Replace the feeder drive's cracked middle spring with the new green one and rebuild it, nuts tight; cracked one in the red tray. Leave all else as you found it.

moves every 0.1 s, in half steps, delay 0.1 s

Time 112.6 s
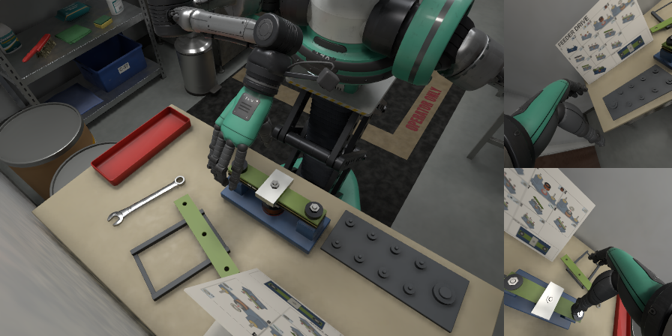C553 R496615342500600500440500420096t515488623i521606624m504606625r487607622l472604602e454586424 L608613311500600500560501580096t515512623i521394624m504394625r487393622l472396602e660622378

hold
hold
hold
R483512521500502500500
R465528543
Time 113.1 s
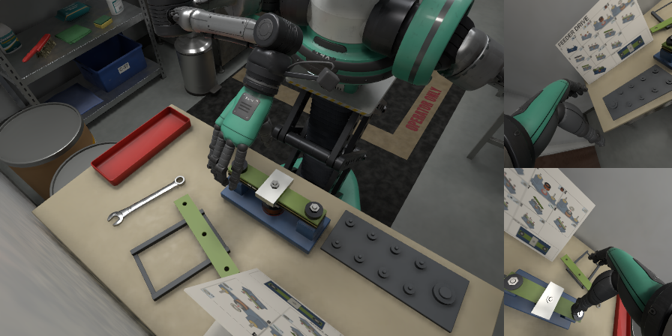C553 R495616343499600500439500421096t515488623i521606624m504606625r487607622l472604602e453586425 L608613311500600500560501580096t515512623i521394624m504394625r487393622l472396602e660622378

R449542562500504500500
R440550570500506500500
R436552575502506499500
R437552576502506499500
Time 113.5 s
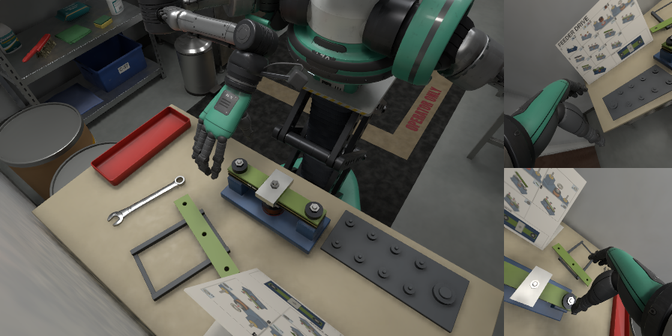C553 R484625355499600499437499423096t515488623i521606624m504606625r487607622l472604602e445590435 L608613311500600500560501580096t515512623i521394624m504394625r487393622l472396602e660622378

R436548579502506499500
R434542580500506500500
R430534582500506500500
R431526583502506499500
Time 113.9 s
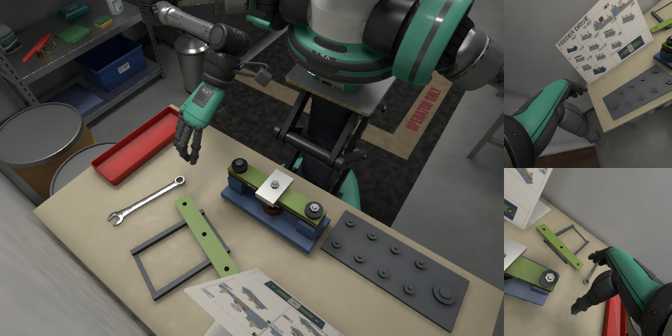C553 R468635373500600499433499426096t515488623i521606624m504606625r487607622l472604602e436597462 L608613311500600500560501580096t515512623i521394624m504394625r487393622l472396602e660622378

R429520584502506499500
R429518584500506500500
R429518584500506500500
R429518584502506499500
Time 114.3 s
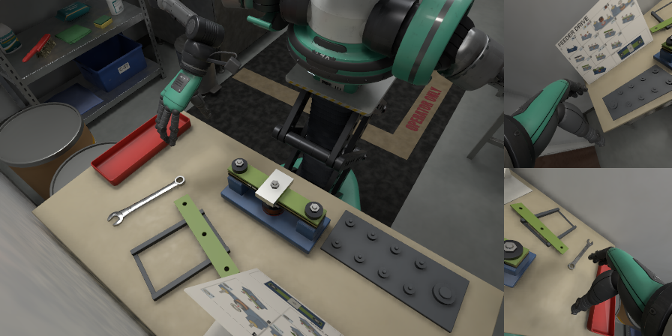C553 R454639391500600499430499429096t515488623i521606624m504606625r487607622l472604602e437598488 L608613311500600500560501580096t515512623i521394624m504394625r487393622l472396602e660622378

R428518583502506499500
R428520583500506500500
R430518582500506500500
R435518577500506500500
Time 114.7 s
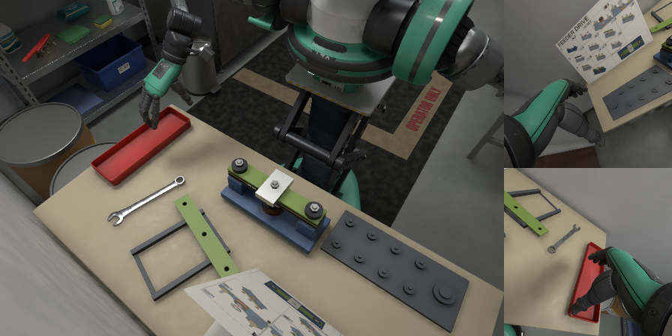C553 R439643409500600500427500431096t515488623i521606624m504606625r487607622l472604602e447596512 L608613311500600500560501580096t515512623i521394624m504394625r487393622l472396602e660622378

R447514561
R461510545500502500500
R478504524500502500500
hold
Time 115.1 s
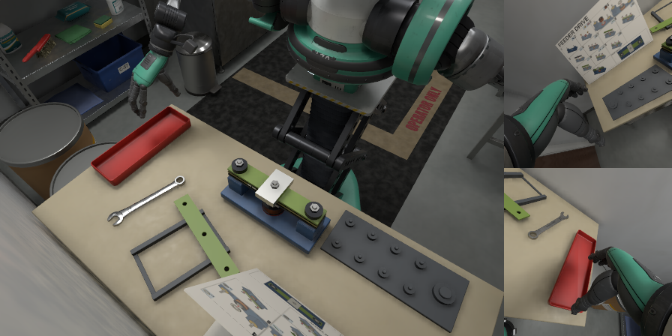C553 R430646419500600500426500433096t515488623i521606624m504606625r487607622l472604602e455594521 L608613311500600500560501580096t515512623i521394624m504394625r487393622l472396602e660622378

hold
hold
hold
L496500500
L489502501501500502500
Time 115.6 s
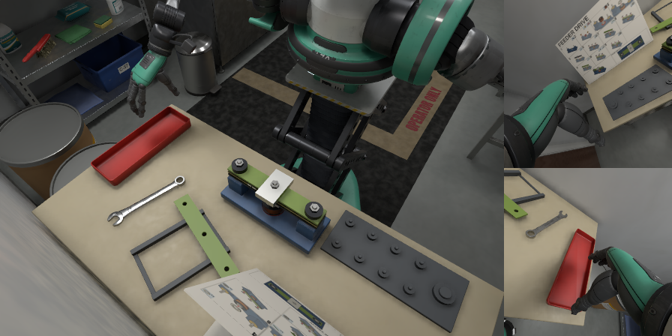C553 R430646419500600500426500433096t515488623i521606624m504606625r487607622l472604602e455594521 L608613311500600500560501580096t515512623i521394624m504394625r487393622l472396602e660622378

L482504500502502504500e494506492
L475506499503502505500e489510485
L468508498503502505500e484512481
L460508499505502506500e483514479
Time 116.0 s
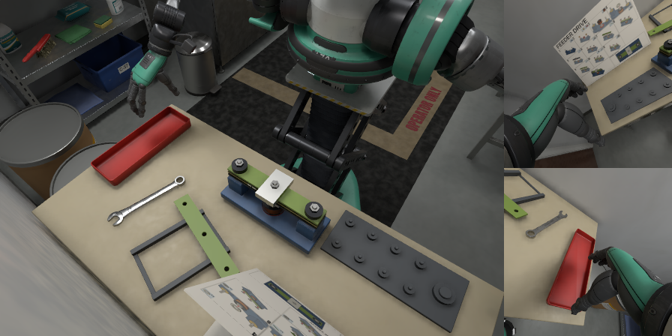C553 R430646419500600500426500433096t515488623i521606624m504606625r487607622l472604602e454594521 L604614311497600501561501580096t515512623i521394624m504394625r487393622l472396602e658624376

L452508501506502508500e483512477
L444510502506502508500e482510475
L437508503504504509500e478510473
L432506506504506509500e475510470
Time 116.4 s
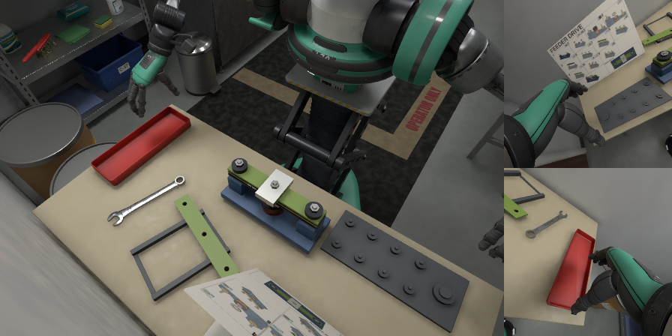C553 R430646419500600500426500433096t515488623i521606624m504606625r487607622l472604602e454594521 L595616311493600505562501579096t515512623i521394624m504394625r487393622l472396602e656625372

L426504508506506508500e473510466
L422502513505506506500e469506464
Re500506500 L419500516505506506500e466506461
L417496521503506505500e466502461
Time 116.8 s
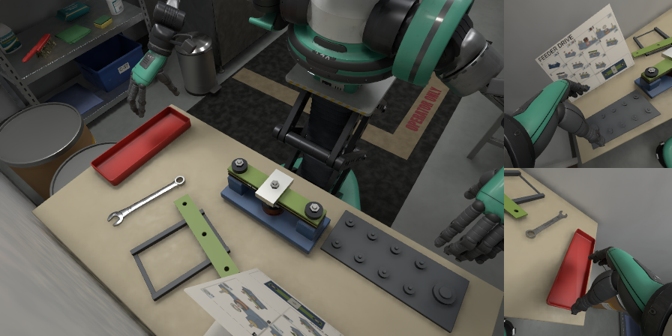C553 R430646419500600500426500433096t515488623i521606624m504606625r487607622l472604602e454594521 L577617313488599510565501576096t515512623i521394624m504394625r487393622l472396602e648627362

L418496523503506505500e466498461
L418494528502506504500e466492461
L420494531503506501500e466488461
L423494534e464484462
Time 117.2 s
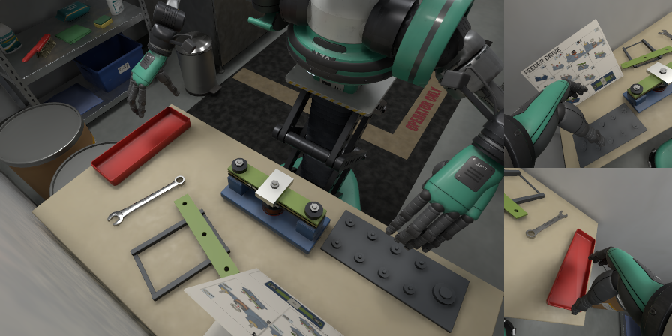C553 R430646419500600500426500433096t515488623i521606624m504606625r487607622l472604602e454595521 L562616318486598512568501573096t515512623i521394624m504394625r487393622l472396602e643625356

L429494536500504500500e466480465
L433496536499504498500e469476466
L439498535499502498500e472472469
L446502535498500496500e474470473
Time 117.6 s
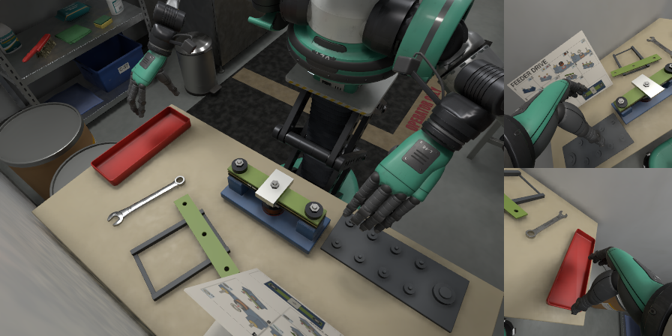C553 R430646419500600500426500433096t515488623i521606624m504606625r487607622l472604602e454595521 L545615326488599512570500571096t515512623i521394624m504394625r487393622l472396602e634619346

L454502533496500495500e477466475
L462502531496498495500e482462480
L469506528496496495500e485462483
L474508524496496495500e489460485
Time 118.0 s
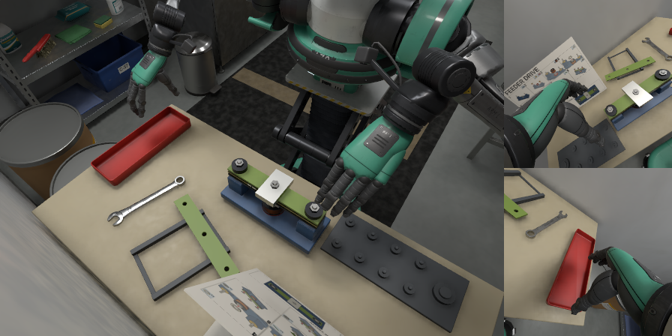C553 R430646419500600500426500433096t515488623i521606624m504606625r487607622l472604602e454594521 L536616333492599510570499572096t515512623i521394624m504394625r487393622l472396602e630612342

L478510519495494494500e491462486
L484510514495494494500e490464489
L488508512496494495500e492466493
L492510511496494495500e497470495
